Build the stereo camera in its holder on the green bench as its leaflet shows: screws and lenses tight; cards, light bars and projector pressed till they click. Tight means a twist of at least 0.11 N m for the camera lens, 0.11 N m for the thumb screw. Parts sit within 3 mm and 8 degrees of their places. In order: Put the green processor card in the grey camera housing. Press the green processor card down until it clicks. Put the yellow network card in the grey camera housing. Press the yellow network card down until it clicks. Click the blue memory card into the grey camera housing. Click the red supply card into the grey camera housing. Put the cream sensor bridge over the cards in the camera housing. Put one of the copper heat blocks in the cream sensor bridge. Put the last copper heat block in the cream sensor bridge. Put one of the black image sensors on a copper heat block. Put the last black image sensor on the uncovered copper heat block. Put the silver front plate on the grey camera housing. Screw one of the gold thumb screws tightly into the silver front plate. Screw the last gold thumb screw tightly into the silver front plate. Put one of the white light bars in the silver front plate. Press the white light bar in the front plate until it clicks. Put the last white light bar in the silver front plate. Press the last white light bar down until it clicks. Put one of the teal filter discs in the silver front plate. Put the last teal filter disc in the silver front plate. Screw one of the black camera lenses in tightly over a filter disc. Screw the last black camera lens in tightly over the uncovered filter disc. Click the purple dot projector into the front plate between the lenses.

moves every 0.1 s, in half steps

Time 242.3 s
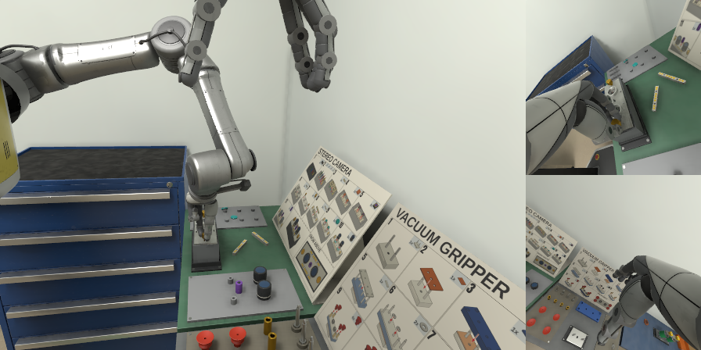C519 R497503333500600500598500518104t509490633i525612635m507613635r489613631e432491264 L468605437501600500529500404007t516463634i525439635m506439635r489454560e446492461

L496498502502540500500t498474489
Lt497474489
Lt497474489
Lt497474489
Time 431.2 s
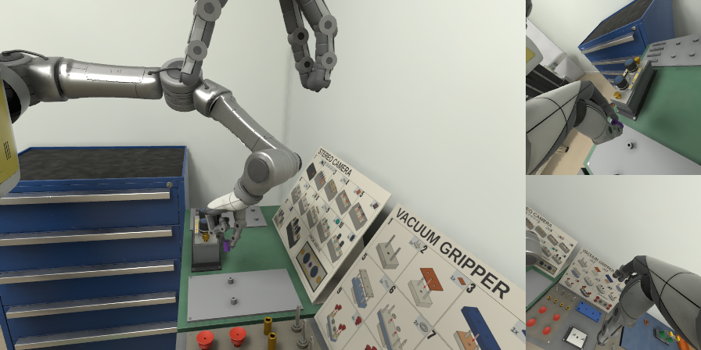C519 R498503334500600500598500518104t509490633i525612635m507613635r489613631e432492264 L481601425502600500592498462002t516463634i518437636m507452568r489453560e449515461

L447450582498462504500
L447454584500464504500
L447458584500464504500
L447464584500466504500e459468596
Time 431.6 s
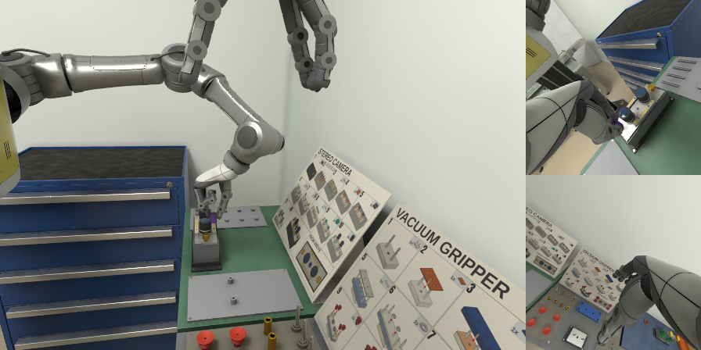C519 R498502334500600500598500518104t509490633i525612635m507613635r489613631e432492264 L471592442501600500599499487002t516463634i518437636m507452568r489453560e443505486

L453478576498472502500e459482586
L460492561498478502500e464500569
L474508543500486504500e479516541
L485520525500492502500e493522518
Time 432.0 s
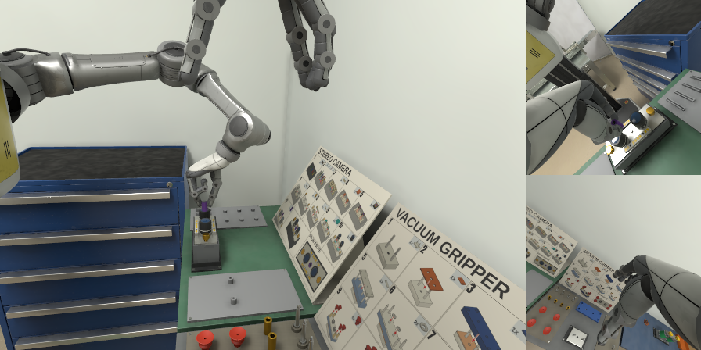C519 R497502334500600500598500518104t509490633i525612635m507613635r489613631e432492264 L464591453501600500600499500002t516463634i518437636m507452568r489453560e435503501

L492518510e500516504
hold
L496502500500500502500
hold
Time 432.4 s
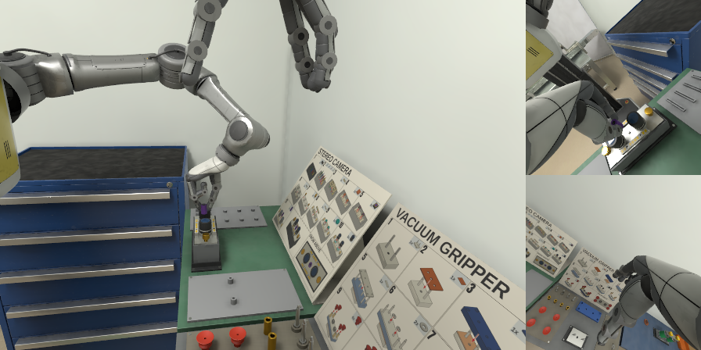C519 R498503334500600500598500518104t509490633i525612635m507613635r489613631e432492264 L464593454500600500600500501002t516463634i518437636m507452568r489453560e435505502

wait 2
L498498502
hold
L500498500
hold
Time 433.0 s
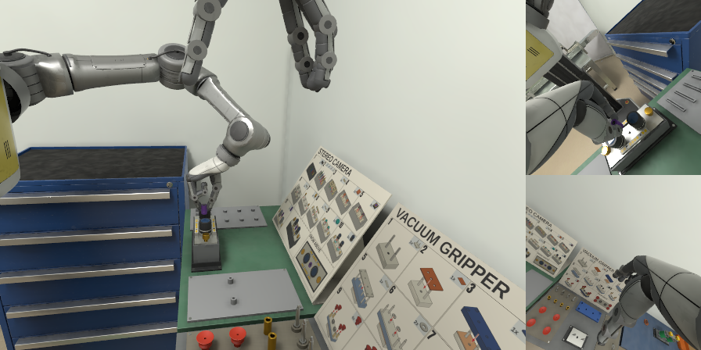C519 R498502334500600500598500518104t509490633i525612635m507613635r489613631e432492264 L464593454500600500600500501002t516463634i518437636m507452568r489453560e435505502

hold
hold
L500502502498500502500
L502508504496500506500
L502518504496500506500
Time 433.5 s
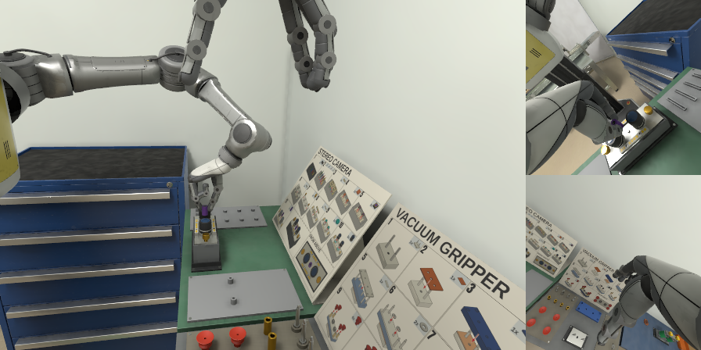C519 R497502334500600500598500518104t509490633i525612635m507613635r489613631e432492264 L464594454497600499600503501002t516463634i518437636m507452568r489453560e436507501

L500526502
L498530500
L496528502
L496522502
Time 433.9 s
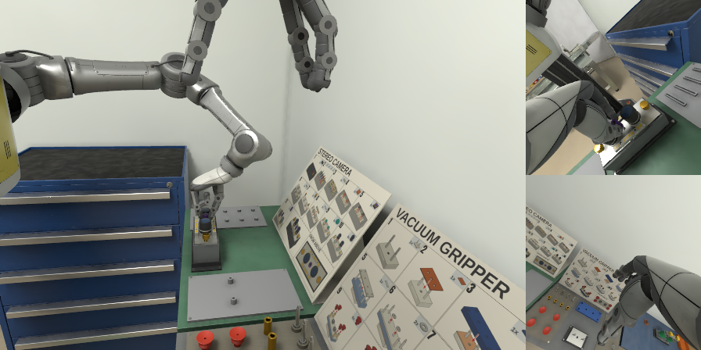C519 R498503334500600500598500518104t509490633i525612635m507613635r489613631e432492264 L465600454496600498600504501002t516463634i518437636m507452568r489453560e437511500

L496514502
L498510502
L498508502
L498508500t505480493
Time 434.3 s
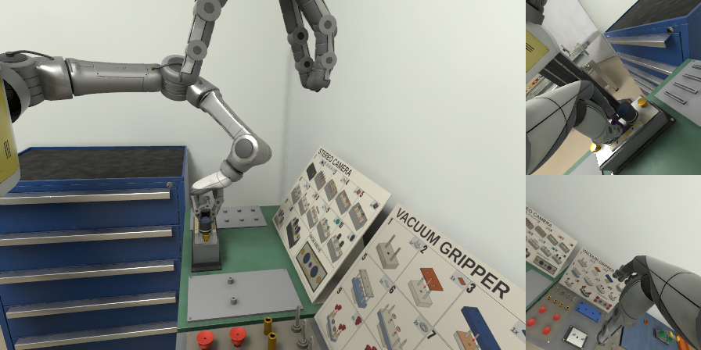C519 R498502334500600500598500518104t509490633i525612635m507613635r489613631e432492264 L465603454496600498600504501002t516463634i518437636m507452568r489453560e437513500

L498506500
L498504502
Lt505480493
Lt505480493
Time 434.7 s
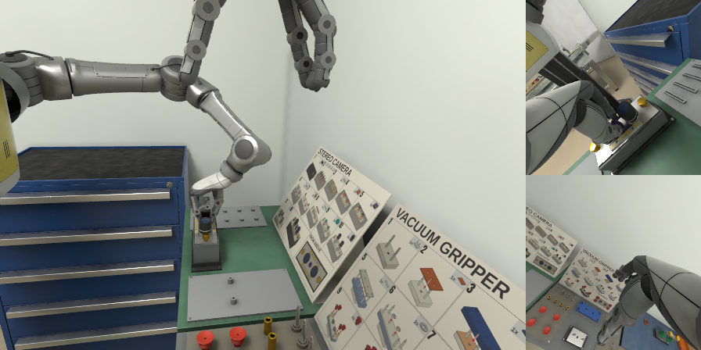C519 R497502334500600500598500518104t509490633i525612635m507613635r489613631e432492264 L465604454496600498600504501002t516463634i518437636m507452568r489453560e437513499

Lt505480493
L498502502t505480493
L496492502t506480493
L496482502t506480493
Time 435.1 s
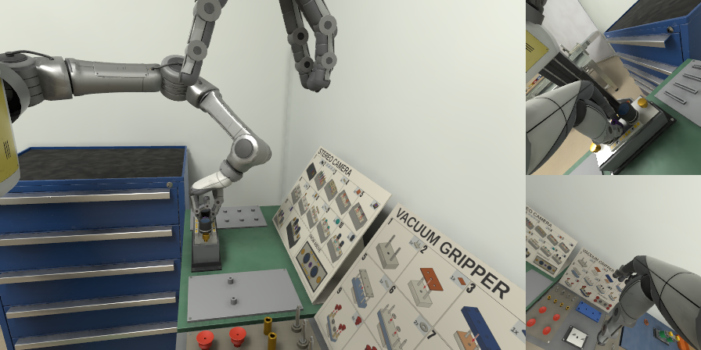C519 R498503334500600500598500518104t509490633i525612635m507613635r489613631e432492264 L464603454496600498600504501002t516463634i518437636m507452568r489453560e437513500

L498484500t506480493
Lt506480493
Lt506480493i503519493
L496498502t506480493
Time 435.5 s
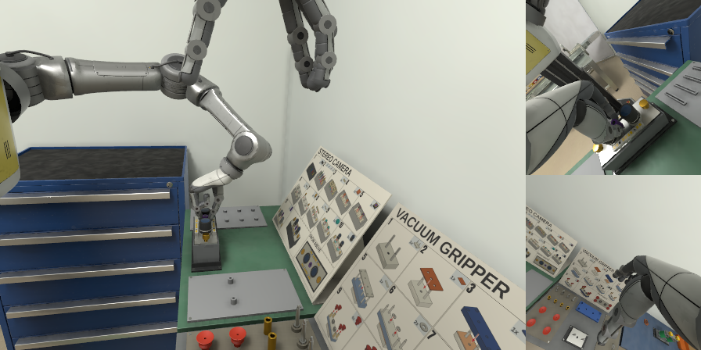C519 R498502334500600500598500518104t509490633i525612635m507613635r489613631e432492264 L465601454496600498600504501002t516463634i518437636m507452568r489453560e437512500

Lt506480493i502520492
Lt506480493
L498498502t506480493
Lt506480493
Lt506480493
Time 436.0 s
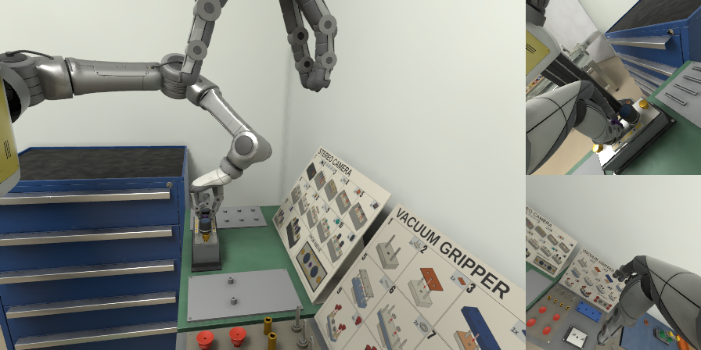C519 R498502334500600500598500518104t509490633i525612635m507613635r489613631e432492264 L465601454496600498600504501002t516462634i517437636m507452568r489453560e437512500

L496502500502500498500t506480493
L494506500t506480493
L496506502502500498500t506480493
L496506502t506480493
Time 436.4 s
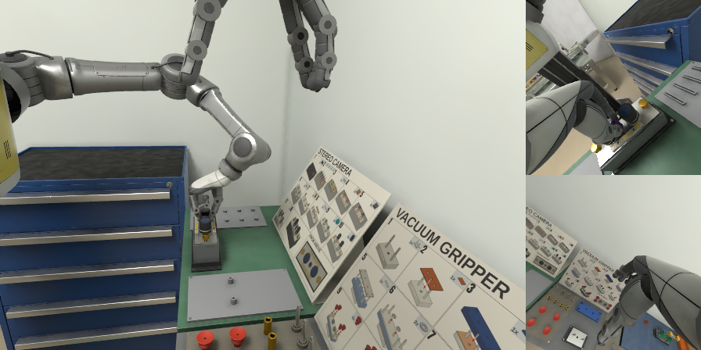C519 R498502334500600500598500518104t509490633i525612635m507613635r489613631e432492264 L464602454497600499600503501002t516462634i517437636m507452568r489453560e437512500

L498504502t506480493
L498506502t506480493
L498506502t506480493
L496506500t506480493
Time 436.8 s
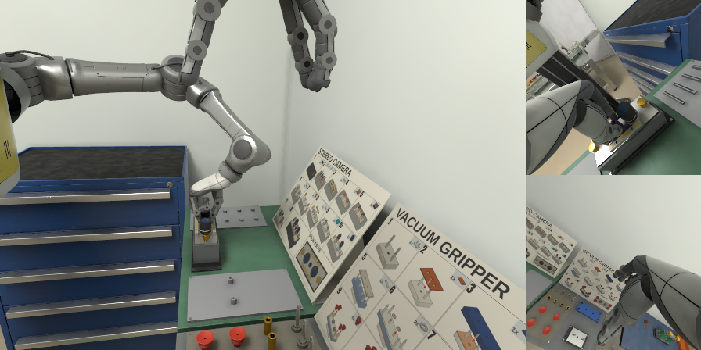C519 R498502334500600500598500518104t509490633i525612635m507613635r489613631e432492264 L464604454497600500600503502002t516462634i517437636m507452568r489453560e437513499

Lt506480493
Lt506480493
Lt506480493
Lt506480493
Lt506476491i504523490
L498504502t507469486i506531485
L498508502t507468485i507532484
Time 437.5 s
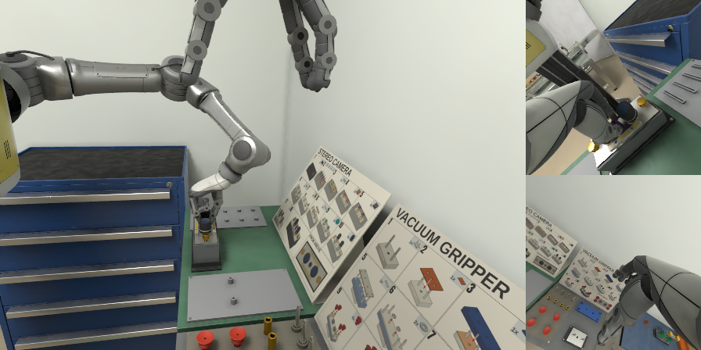C519 R498502334500600500598500518104t509490633i525612635m507613635r489613631e432492264 L464604454497600499600503502001t516462634i517437636m507452568r489453560e437513499

L498514502t507467485
L498518500i507533483
L496518502
Lt504468485
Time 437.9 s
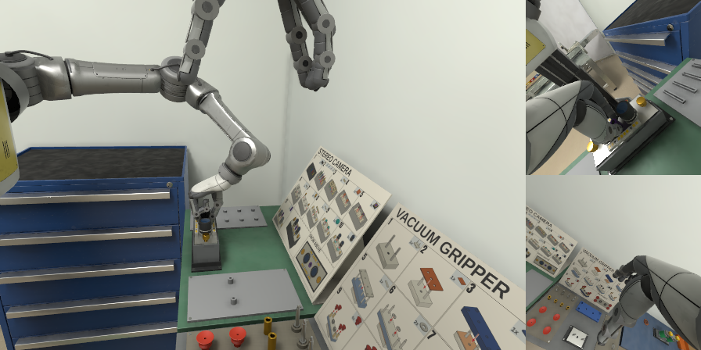C519 R497502334500600500598500518104t509490633i525612635m507613635r489613631e432492264 L464605454498600499600502502001t517462634i517437636m507452568r489453560e437514499

L498516500t504468485
Lt504468485
Lt504468485
L498510502t504468485
L498504500t504468485
L496498500t504468485
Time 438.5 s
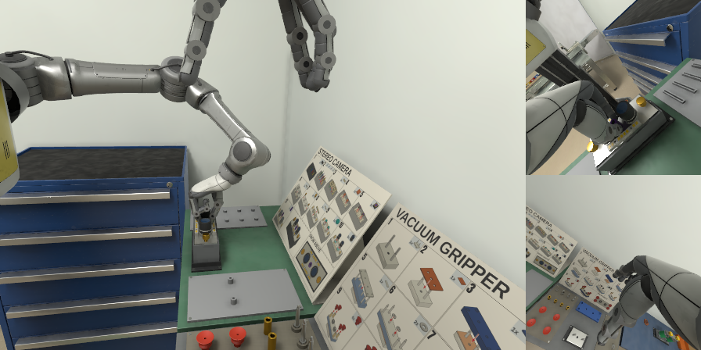C519 R497503334500600500598500518104t509490633i525612635m507613635r489613631e432492264 L464605454497600500600503502001t517462634i517437636m507452568r489453560e437514499

L496494500t504468485
L498494500t504468485
Lt504467485
Lt504468485
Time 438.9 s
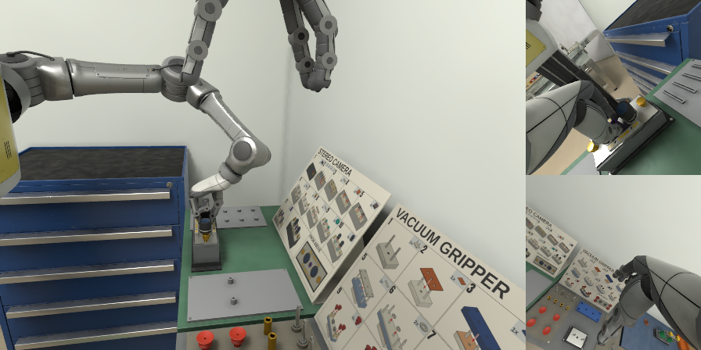C519 R498502334500600500598500518104t509490633i525612635m507613635r489613631e432492264 L464605454497600500600503501001t517462634i517437636m507452568r489453560e437514499

Lt504467485
Lt503475490i505526489
Lt501491497i502509497
Lt500501500i500499500
hold
Lt500501500
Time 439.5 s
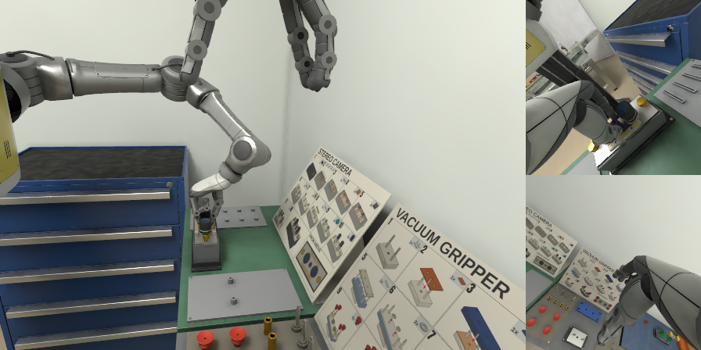C519 R498502334500600500598500518104t509490633i525612635m507613635r489613631e432491264 L464604454497600499600503501005t516464634i517434636m507452568r489453560e437513499

Li500500499
Lt500502499i500498499
Lt499506499i499494499m500501503r500501503
Lt499507500i499493500m500500505r500503507
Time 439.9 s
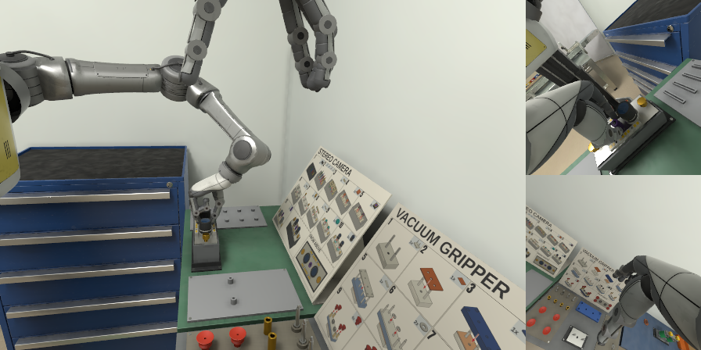C519 R498502334500600500598500518104t509490633i525612635m507613635r489613631e432491264 L464604454497600499600503501010t516468633i517430635m507452569r489454562e437513499

Lt499504501i499496500m500503506r500503507
L496494502m500501507r500502506
L496474502i500501500m500499505r500501504
L496448502m500499504r500500503
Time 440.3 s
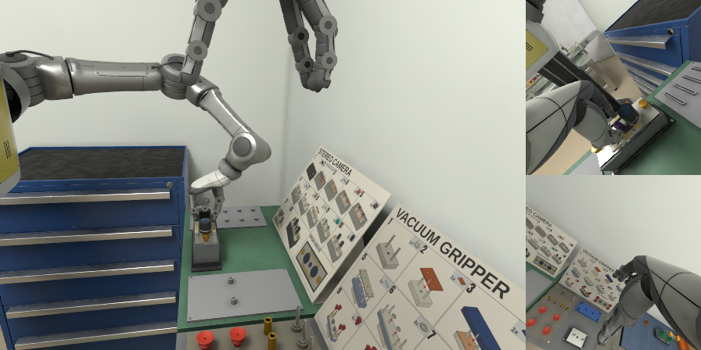C519 R498503334500600500598500518104t509490633i525612635m507613635r489613631e432492264 L464601454497600499600503501014t515471634i516427635m507453577r489457570e437512500

L492428500e492454506
L484420499m500500502e490448506
L472422497m500500502
L460430493
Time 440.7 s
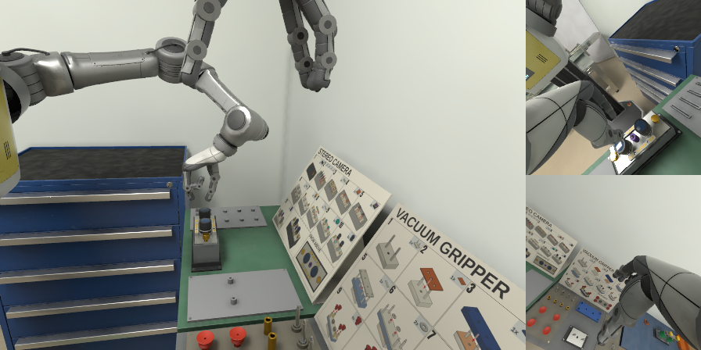C519 R498502334500600500598500518104t509490633i525612635m507613635r489613631e432492264 L460584453498600500600502501013t515471634i516428635m507454579r489456571e434501503

L458442494
L464454495
L478474499
hold
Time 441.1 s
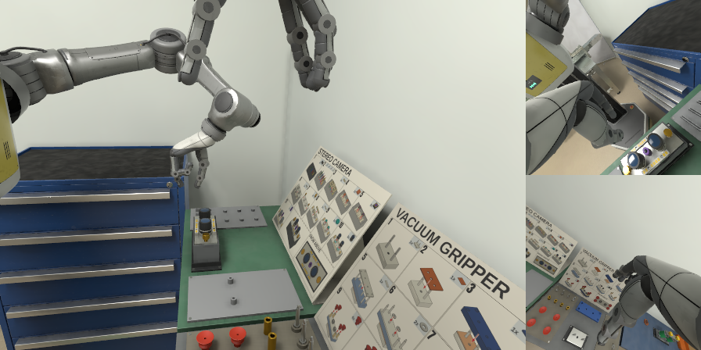C519 R497502334500600500598500518104t509490633i525612635m507613635r489613631e432492264 L454577452498600500600502501013t515471634i516428635m507454580r489456571e430494506

hold
hold
hold
hold
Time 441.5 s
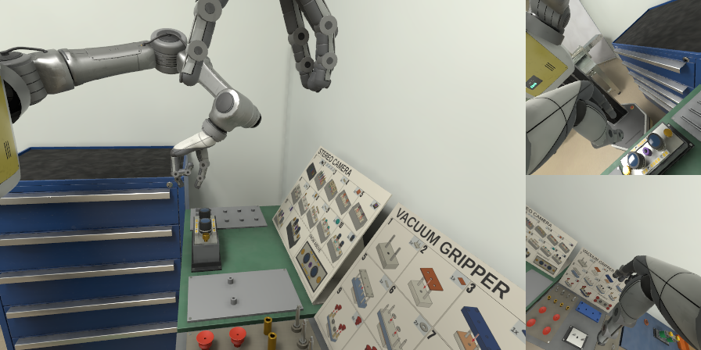C519 R498503334500600500598500518104t509490633i525612635m507613635r489613631e432492264 L455577452497600499600503502013t515471634i516428635m507454580r489456571e430495506

hold
L494500500
hold
hold
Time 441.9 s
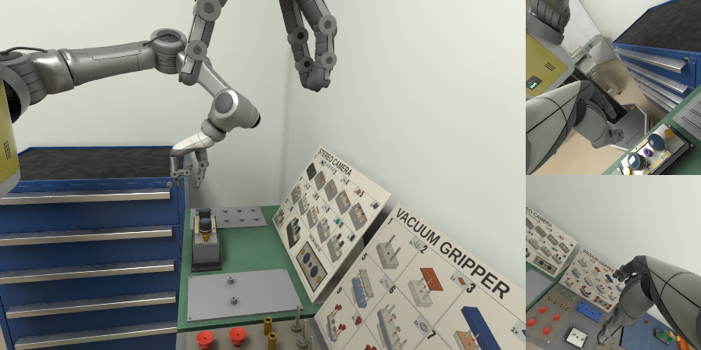C519 R498502334500600500598500518104t509490633i525612635m507613635r489613631e432492264 L454577452497600499600503501013t515471634i516428635m507454580r489456571e430495506

L498498502
hold
hold
hold
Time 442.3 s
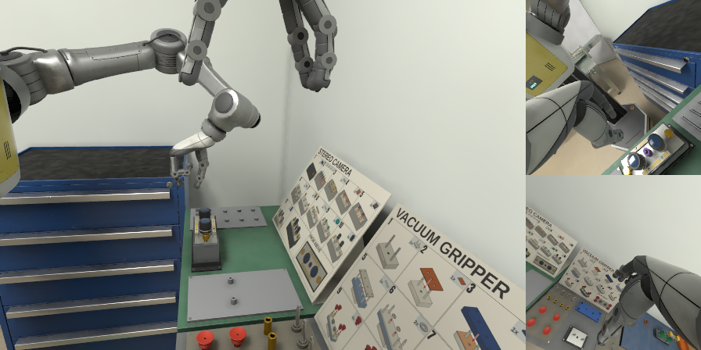C519 R498502334500600500598500518104t509490633i525612635m507613635r489613631e432492264 L454577452497600499600503502013t515471634i516428635m507454580r489456571e430495506

hold
hold
hold
hold
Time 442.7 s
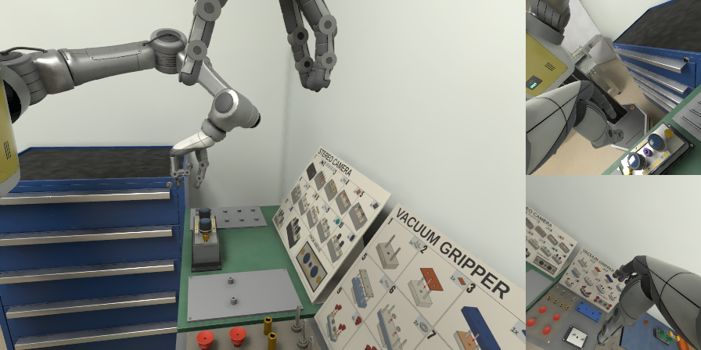C519 R498502334500600500598500518104t509490633i525612635m507613635r489613631e432492264 L454577452497600499600503502013t515471634i516428635m507454580r489456571e430495506

done
